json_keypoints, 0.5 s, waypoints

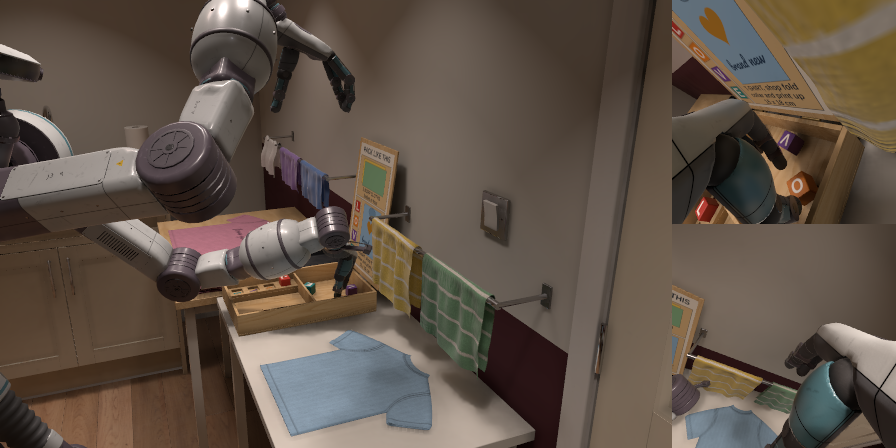R 727 5 1416, 0 0 -100, 100 0 0, 119, tips 21 -14 152, 30 130 154, 6 130 155. L 822 289 865, -14 7 -99, -39 -92 -1, 21, tips 22 -29 153, 23 -87 154, 9 -54 92. Base. Camera 626 -1180 1543, 12 94 -31, 99 -13 -1
{"right": {"points": [726.0, 4.9, 1536.1, 657.1, 4.9, 1415.8, 796.1, 4.7, 1416.5], "thumb": [21.3, -13.5, 151.9], "index": [30.0, 129.6, 153.6], "middle": [5.7, 130.2, 154.5]}, "left": {"points": [838.6, 281.3, 983.4, 813.5, 270.2, 864.7, 829.8, 308.3, 865.0], "thumb": [21.5, -28.7, 152.9], "index": [22.6, -87.1, 154.3], "middle": [8.9, -54.0, 92.4]}, "base": [0.0, 0.0, 0.000]}

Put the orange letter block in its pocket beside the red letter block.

{"right": {"points": [725.7, 4.6, 1536.4, 656.8, 4.6, 1416.0, 795.8, 4.5, 1416.7]}, "left": {"points": [840.8, 279.9, 957.6, 817.0, 268.4, 838.7, 833.1, 306.8, 839.0], "thumb": [21.8, -29.2, 152.9], "index": [22.5, -87.6, 154.2], "middle": [8.9, -54.0, 91.8]}, "base": [-0.2, 0.0, 0.000]}
